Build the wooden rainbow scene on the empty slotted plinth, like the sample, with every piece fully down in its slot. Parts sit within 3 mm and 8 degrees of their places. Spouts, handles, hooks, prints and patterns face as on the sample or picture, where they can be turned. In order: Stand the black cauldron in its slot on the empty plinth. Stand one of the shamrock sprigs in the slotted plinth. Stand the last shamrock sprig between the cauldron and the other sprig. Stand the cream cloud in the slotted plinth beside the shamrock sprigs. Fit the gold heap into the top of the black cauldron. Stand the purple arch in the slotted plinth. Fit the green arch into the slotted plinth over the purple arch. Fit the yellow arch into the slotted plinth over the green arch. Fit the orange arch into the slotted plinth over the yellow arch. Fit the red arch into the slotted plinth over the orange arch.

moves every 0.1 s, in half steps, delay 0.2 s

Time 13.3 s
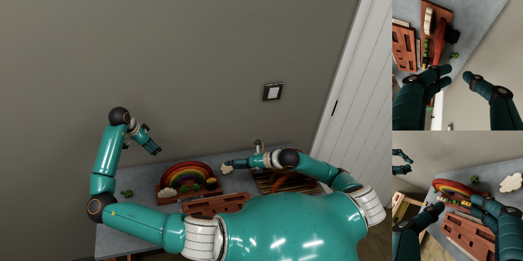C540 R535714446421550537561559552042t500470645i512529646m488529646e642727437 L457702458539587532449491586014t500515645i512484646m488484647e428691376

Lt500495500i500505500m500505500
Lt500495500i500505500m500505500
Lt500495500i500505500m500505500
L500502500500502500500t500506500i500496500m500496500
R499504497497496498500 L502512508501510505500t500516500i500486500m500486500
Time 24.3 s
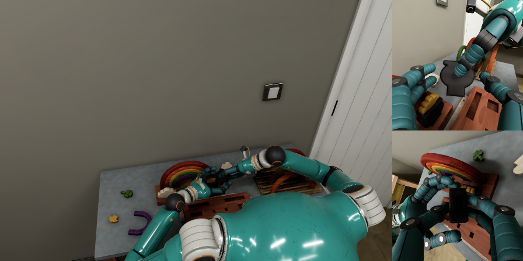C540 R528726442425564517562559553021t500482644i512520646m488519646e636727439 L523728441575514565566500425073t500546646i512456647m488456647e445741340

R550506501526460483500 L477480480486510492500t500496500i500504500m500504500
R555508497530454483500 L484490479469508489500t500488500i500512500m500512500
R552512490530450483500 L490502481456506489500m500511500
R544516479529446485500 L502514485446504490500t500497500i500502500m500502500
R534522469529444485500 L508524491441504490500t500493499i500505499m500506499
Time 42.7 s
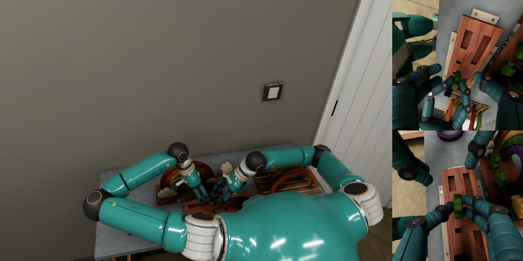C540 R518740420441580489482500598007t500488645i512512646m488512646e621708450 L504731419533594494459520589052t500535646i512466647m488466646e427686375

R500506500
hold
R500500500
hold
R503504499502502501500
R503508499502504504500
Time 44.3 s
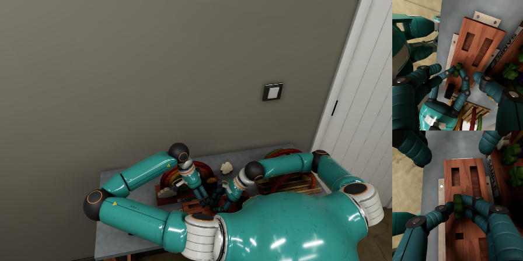C540 R518748419440580491482497598007t500488645i512512646m488512646e623713448 L504732418533594494459520589052t500535646i512466647m488466646e427686375

R500510500
R502510501
R500500500
hold
hold
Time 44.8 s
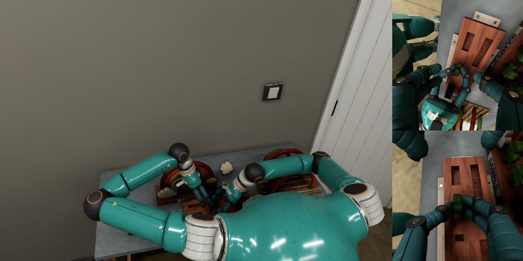C540 R518750419440579491482497598007t500488645i512512646m488512646e623714447 L504731418533594494459520589052t500535646i512466647m488466646e427686375

hold
hold
hold
R502500501t500524487i500479490m500479490 L498484512498492503500t500498500i500502500m500502500
Rt500510496i500491497m500492497 L495464529495482504500t500496499i500503499
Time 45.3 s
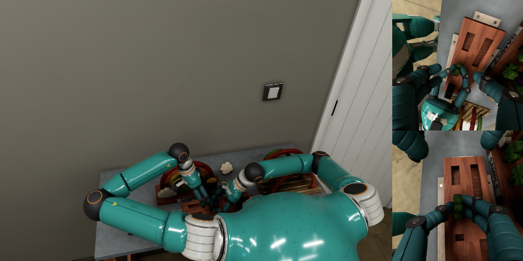C540 R518750419440580491482497598007t500488645i512512646m488512646e623714447 L504731418533594494459520589052t500535646i512466647m488466646e427686375

Rt500499500i500501500m500501500 L496444548492470507500t500498500i500502500
Rt500498500i500502500m500502500 L491432564490460510500
Rt500497500i500503500m500503500 L488432581489452512500t500501500
R500498500t500497500i500504500m500503500 L487444596488448514500
R500484500t500491500i500508500m500508500 L485464607489444515500
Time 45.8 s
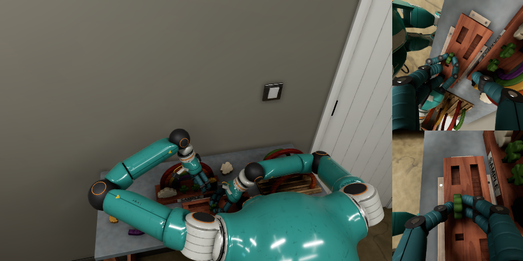C540 R518749420440580491482497598012t500486645i512515647m488515646e623714447 L502718430528596495436523574048t500533646i512468647m488468646e432680386

R500468500 L485484611489442515500
R500456500m500505500 L483508610492440514500
R499452502 L484532606494440515500
R498456499 L486560593495440513500
R498466499 L489582579497440514500
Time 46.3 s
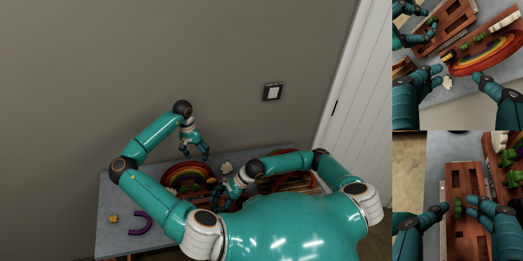C540 R518742420440580492482497598028t500477645i512522647m488522646e622709450 L497714459518598497405518527048t500533645i512468647m488468646e446676405

R500482500 L491598564498442512500
R500494500 L494602552500446512500
L494602543501450510500
L495592536502456508500
L496570528501468505500
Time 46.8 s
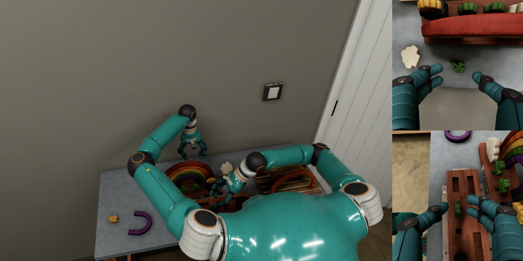C540 R518736419440580491482497598029t500476645i512523647m488522647e621706451 L495737478506600500404506473048t500533645i512468647m488468646e456685413

L498546520501480503500
L500522509501490503500
R500500500
hold
hold
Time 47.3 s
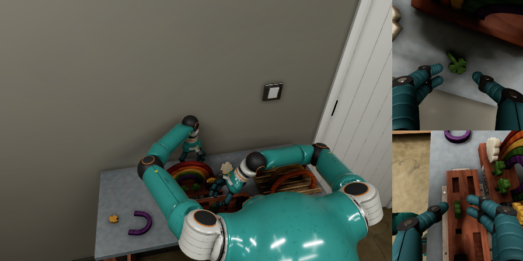C540 R518736419440580491482497598029t500476645i512523647m488522647e621706451 L494750484502600501412502453048t500533645i512468647m488468646e460690416

L499506502
L499522502500496500500
L499536502500494500500t500495500i500505500m500505500
L499538502501496498500
L502532501i500505500
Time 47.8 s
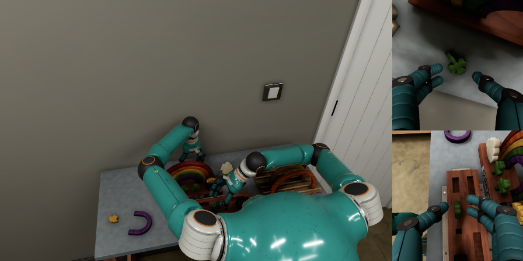C540 R518736419440580491482497598029t500476645i512523647m488522647e621706450 L493754484502600501413502451048t500533645i512468647m488468646e460692416

L500520500t500495500i500505500m500505500
Lt500495500i500505500
Lt500495500i500505500m500504500
Lt500495500i500505500m500504500
Lt500501500i500501500m500504500
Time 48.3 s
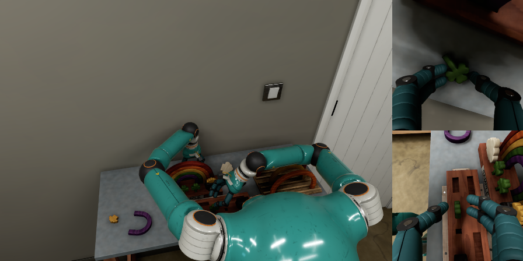C540 R518736419440580491482497598029t500476645i512523647m488522647e621706451 L494759484503600502413503450033t500526645i512475647m488475646e461695415

Lt500501500m500501500
Lt500495499i500504499m500502500
Lt500490497i500507498m500504499
hold
Li500507498m500506498
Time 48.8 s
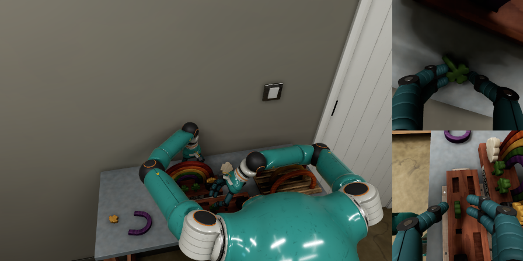C540 R518736420440580491482497598029t500476645i512523647m488522647e621706450 L493759484503600502413503450030t500524646i512477647m488477647e461695415

R501498503498502499500 L500496500
R508488514493512501500 L500480500
R516478528486526504500 L503460499501506498500t500492498i500507498m500506498
R524468539480540507500 L509450496508522493500
R531462547473550507500 L517446491513538489500m500507498
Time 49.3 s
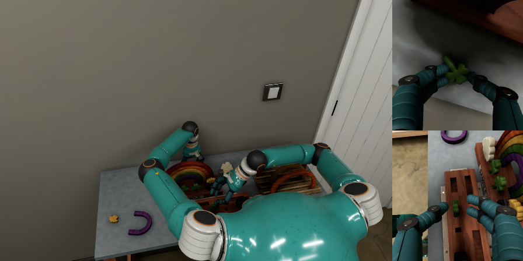C540 R520734423439579493491502600029t500476645i512523647m488522647e624706450 L494755484503600502413504451028t500523645i512478647m488478646e460693415

R531460550467556509500 L523444488517550487500t500491497
R532458553466560511500 L530442487522558485500t500490497i500508498
R532458553464560514500 L531444486526558487500t500489497i500509498m500508498
R532458553463558516500 L530444487528558488500
R531460550464552514500 L531448486528556491500
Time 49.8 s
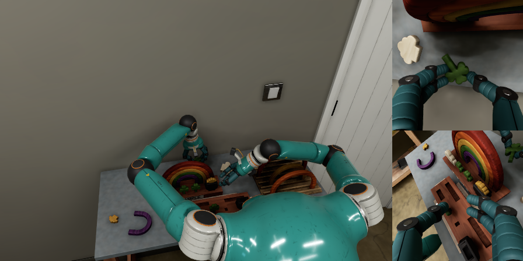C540 R527723435431573503535529589029t500476645i512523647m488522647e634707449 L500741482517598514402518493028t500523645i512478646m488478646e453689410

R529462546467546513500 L530450483532556493500
R520472537475536511500 L530454476533554494500
R515480527483524509500 L530458471535554495500
R506490513 L531464465539552497500
L531470458540550498500
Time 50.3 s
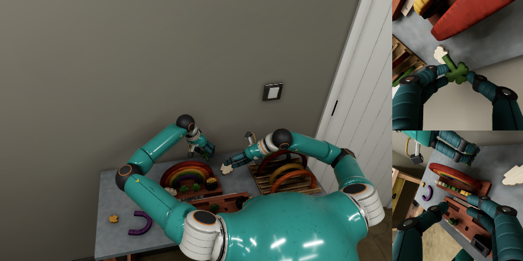C540 R535713448426566513561558554029t500476645i512523647m488522647e644709446 L510726476537588529417517554028t500523645i512478647m488478646e443688401

L529476452542548499500
L528484447543548501500
R500500500 L526494441546546503500
L525498436546542503500
L525500436545538505500
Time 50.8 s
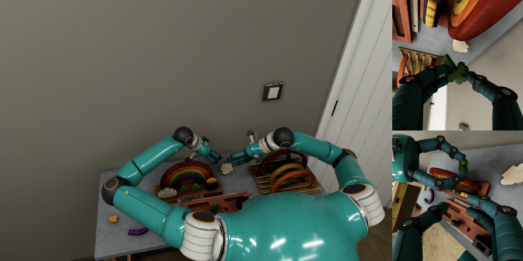C540 R535713449426566513561559553029t500476645i512523647m488522647e645709445 L518720463553574543450486586028t500523645i512478647m488478646e434691388

L523500444541534505500
L519502455530524503500
L512500470520514502500
L506500485511508501500
hold
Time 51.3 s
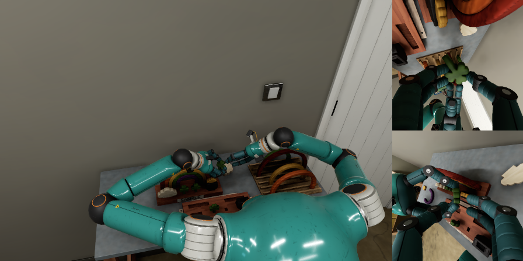C540 R535713449426566513561559553029t500476645i512523647m488522647e645709445 L524720450562561550474456586027t500523645i512478647m488478646e429694377

hold
hold
hold
R491506495502504501500
R480514491504508500500
R473522494
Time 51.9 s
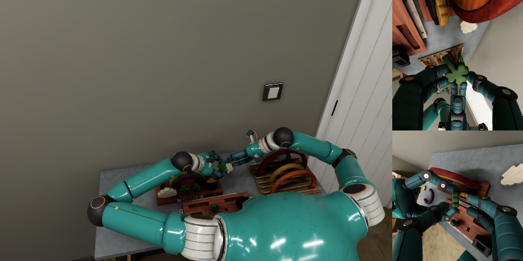C540 R534713448426565515562559552029t500476645i512523647m488522647e644709446 L524719449563560550476454585027t500523645i512478647m488478646e428694375

R469524501t500504500i500496500m500496500
R475524504500502500500i500495500m500495500
R482518504t500504500i500495500
R490510501t500504500i500495500m500495500
Rt500504500i500495500m500495500
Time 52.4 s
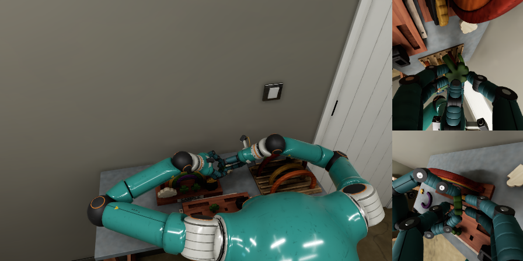C540 R528719448426565518563558551023t500480645i512519647m488519647e638712446 L524720449563560550476454585027t500523645i512478647m488478646e428694375

Rt500504500i500495500m500495500
Rt500504500i500495500m500495500
Rt500504500i500494500m500499500
Rt500504501i500499500m500501500
Rt500506498i500494498m500494498
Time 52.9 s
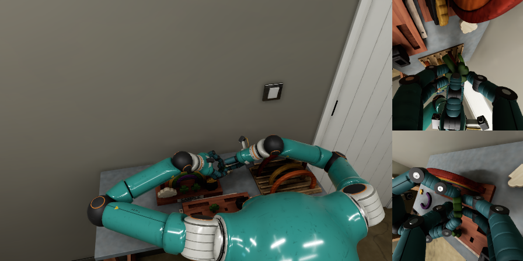C540 R527719448426565518564558551011t500485645i512513647m488514647e637713446 L524719449563560550476454585027t500523645i512478647m488478646e428694375

Rt500517491i500485493m500483493
Rt500527483i500475487m500475488
Rt500529481i500474486m500474486
Rt500529482i500474487m500474487 Lt500493498i500506498m500507498
Lt500498499i500502499m500502499
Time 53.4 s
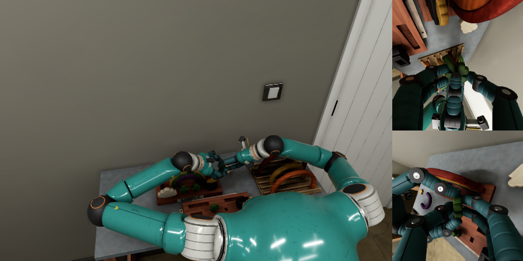C540 R527719448426565518564558551007t500488644i512512646m488512646e637713446 L524719449563560550476454585027t500522645i512479647m488478646e428694375

Lt500501500i500499500m500499500
Lt500502500i500498500m500498500
Lt500503500i500497500m500497500
Lt500504500i500495500m500496500
Lt500510500i500489500m500490500
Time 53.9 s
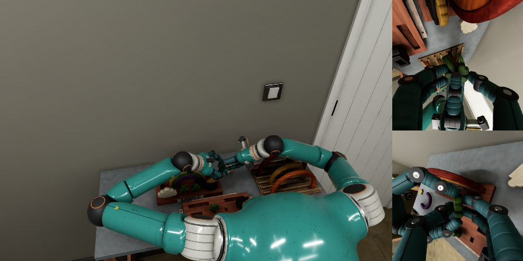C540 R527719448426565518564558551007t500488644i512512647m488512646e637713446 L524720449563560550476454585032t500525645i512476647m488475646e428694375

Lm500492500
hold
hold
hold
hold
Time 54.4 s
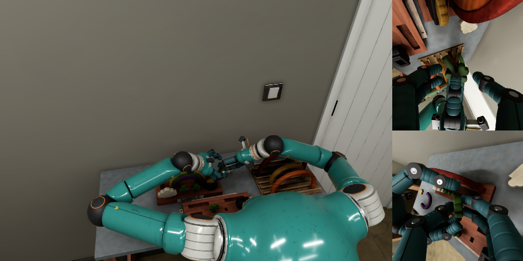C540 R527719448426565518564558551007t500488644i512512647m488512646e637713446 L524720449563560550476454585052t500535645i512466647m488466646e428694375

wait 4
L498498499
L489490491e493478484
R500500500503498499500 L477482480t500505500i500496500m500495500
R500506491506492497500t500528483i500473486 L467478472498506503500t500513500i500488500m500487500
R504516481511482493500 L464484466496512507500i500488500m500487500
R505522471519470488500 L468508459493524512500m500491500
R505528464525462484500 L474538453490534517500
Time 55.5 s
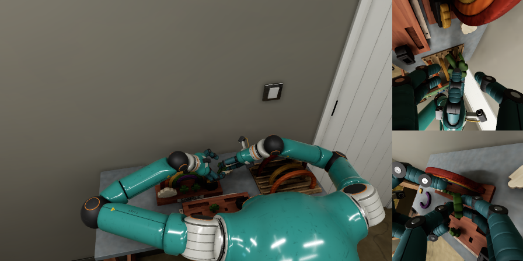C540 R527720447427566517562555556007t500488644i512512647m488512646e638712446 L518716444563561548479454586067t500543646i512459647m488459647e425685367

R505530459528454484500 L480556454490540517500
R506532457528448484500 L482562455489544515500t500501500
R506532457529446486500 L484562456489544515500
R506532457529446486500 L486556460490540513500
R506532457528446488500 L491546467493530508500
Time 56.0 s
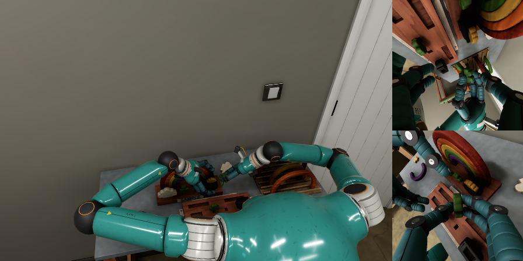C540 R529729436432573505538529588007t500488644i512512647m488512646e638708447 L512728431565574519516462591077t500548645i512453647m488453647e424688364

R506532457527446490500 L492534477495518504500
R507532460523448492500 L495518488498510503500
R506530465517454494500
R503532479512472495500
R500530491505486499500
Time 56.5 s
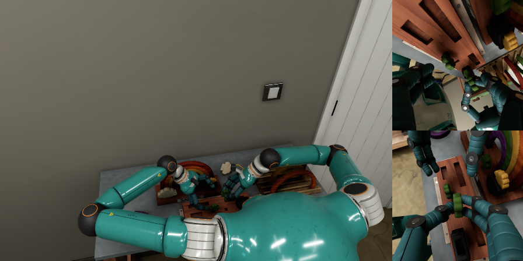C540 R531738424440579492492504600007t500488644i512512647m488512646e636706449 L510737424563578502537467587078t500548645i512453647m488453647e425691365

R499520497
R500506500
hold
hold
R500500500502502501500
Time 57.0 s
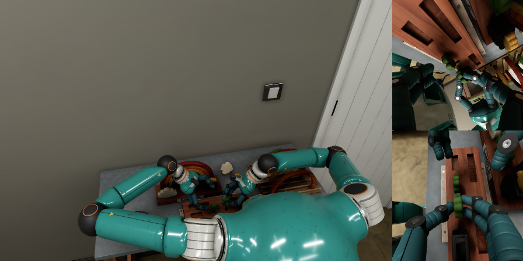C540 R531743422442580489482500598007t500488644i512512647m488512646e636708448 L510737424563578503537468587078t500548645i512453647m488453647e425691365

R503504499505502503500
R503506499505502503500
R503506499505504503500
R501508498
R500512500502500501500
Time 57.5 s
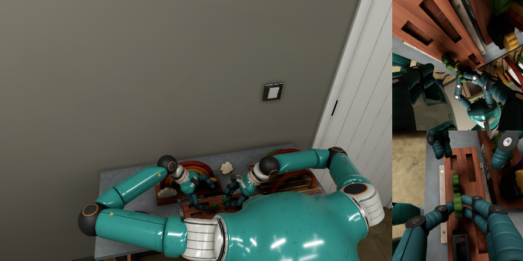C540 R531744422440580494484496599007t500488644i512512647m488512646e637709447 L510737424563578503537468587078t500548645i512453647m488453647e425691365

R500512500
R500512500
R500510500
R500510500
R500510500
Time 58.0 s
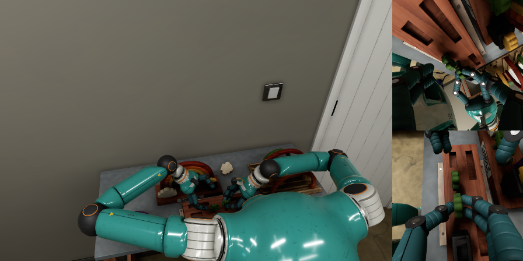C540 R531747422439579494484495599007t500488644i512512647m488512646e638711446 L510737424563578503537468587078t500548645i512453647m488453647e425691365

R500510500
R500510500
R500510500
R500510500
R500508500
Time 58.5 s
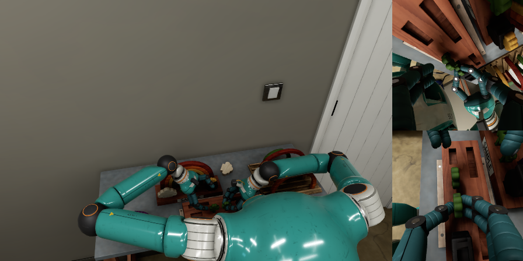C540 R531749422439579494484495599007t500488644i512512647m488512646e638713446 L510737424563578503537468587078t500548645i512453647m488453647e425691365

R500500500
hold
hold
hold
hold
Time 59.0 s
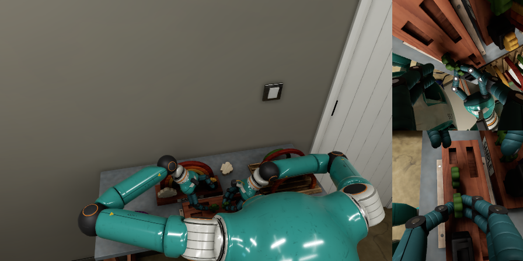C540 R531749422439579494484495599007t500488644i512512647m488512646e638713446 L510737424563578503537468587078t500548645i512453647m488453647e425691365

hold
Rt500520490i500480491m500481492 L506482513504504505500t500499500i500501500m500501500
Rt500506498i500494498m500494498 L514460529508508509500t500495500i500503500m500503500
Rt500499500i500501500m500501500 L522438547513514517500t500498500i500502500
Rt500498500i500502500m500502500 L529426562518520524500t500496500i500503500m500503500
Rt500497500i500503500m500503500 L536430583520524530500t500501500i500501500m500501500
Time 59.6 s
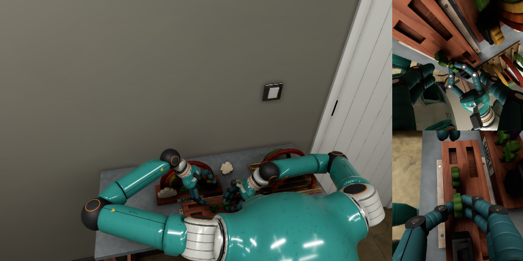C540 R531749422439579494484495599009t500487645i512513647m488513647e638713446 L513729430557582504544465583073t500545645i512455647m488455647e427690374

R500498500t500496500i500505500m500504500 L542446595519526531500
R502484501t500491500i500509500m500508500 L548470606519528531500t500501500
R500466500t500496501i500504500m500504500 L551492609520530534500
R500456500t500493501i500506500m500507500 L549522604517532535500
R500450500m500504500 L546550597515532534500
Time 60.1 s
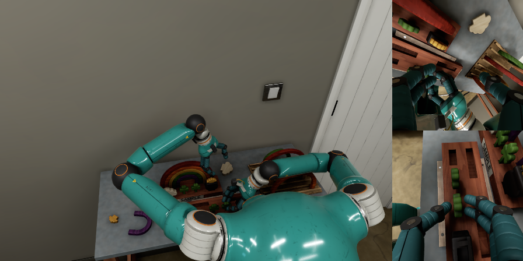C540 R531746422439579494484495599024t500479645i512521647m488520647e637711447 L524718456532594508573470561072t500545645i512456647m488456647e448683407

R500456500t500496500 L539578582513532533500
R499466502 L531594566511530534500
R498482499 L525602553508528530500
L521596544506526526500
R500500500 L514578531504518518500
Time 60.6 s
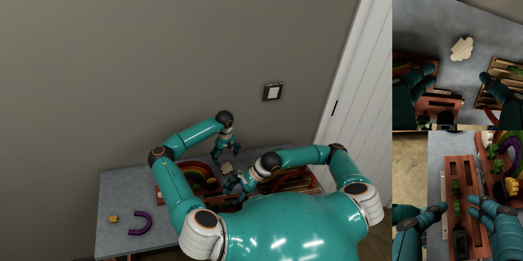C540 R531736422439579494484495599033t500475646i512524647m488524647e636704449 L533738477504599511594492534072t500545645i512456647m488456647e473685423

L509554521503512511500
L503528511503506506500
hold
hold
R500500500
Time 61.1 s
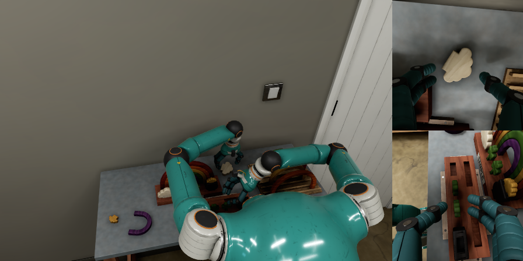C540 R531736422439579494484495599033t500474646i512524647m488524647e636704449 L535750482494599514597502524072t500545645i512456647m488456647e482689425

L500502500
L499504502
L501508503498498499500
L500512504
L500512504
L499510502
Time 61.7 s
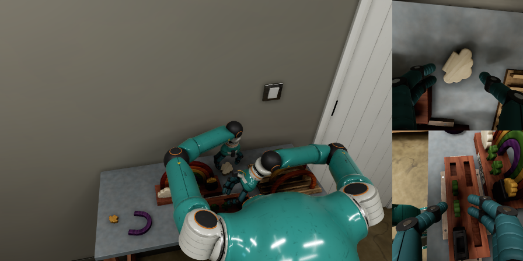C540 R531736422439579494484495599033t500474646i512524647m488524647e636704449 L535751483495599513597502525072t500545645i512456647m488456647e482690425

L500510500
L500512500
L500512500
L500510500
L500510500
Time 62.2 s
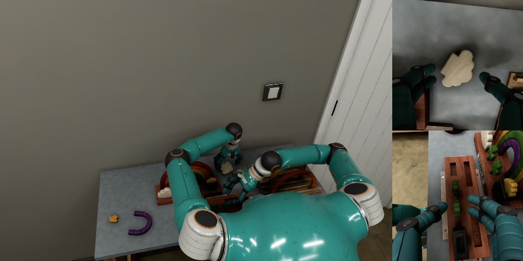C540 R531736422439579494484495599033t500474646i512524647m488524647e636704449 L535754483495599513597502525072t500545645i512456647m488456647e483691425

L500510500
L500510500
L500510500
L500510500
L502510501
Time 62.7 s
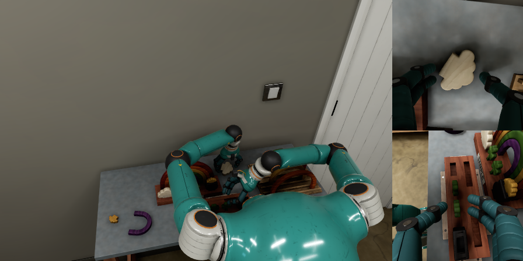C540 R531736422439579494484495599033t500474646i512524647m488524647e636704449 L535757483495599513597502525072t500545645i512456647m488456647e483693425

L502510501
L500510500
L498510499t500499500i500501500m500501500
L500500500t500495500i500505500m500505500
hold
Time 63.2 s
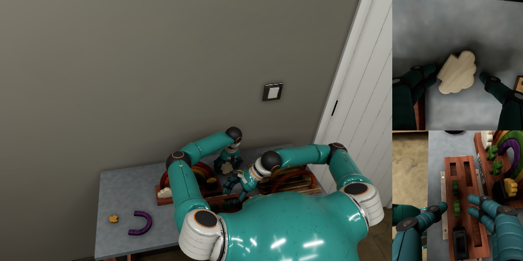C540 R531736422439579494484495599033t500474646i512524647m488524647e636704449 L535759483495599513597502525072t500545645i512456647m488456646e484694425

Lt500495500i500505500m500505500
Lt500495500i500505500m500505500
Lt500495500i500505500m500505500
Lt500495500i500505500m500505500
Lt500495500i500505500m500505500
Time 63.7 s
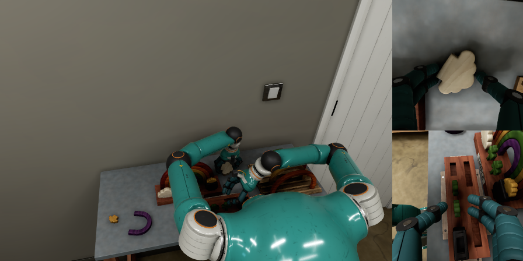C540 R531736422439579494484495599033t500474646i512524647m488524647e636704449 L535759483495599513597502525060t500539645i512462647m488461646e484694425

L498500499t500499500i500505500m500505500
Lt500501500i500499500m500505500
Lt500497499i500501499m500501500
Lt500491499i500504499m500502500
Lt500487498i500508499m500506499
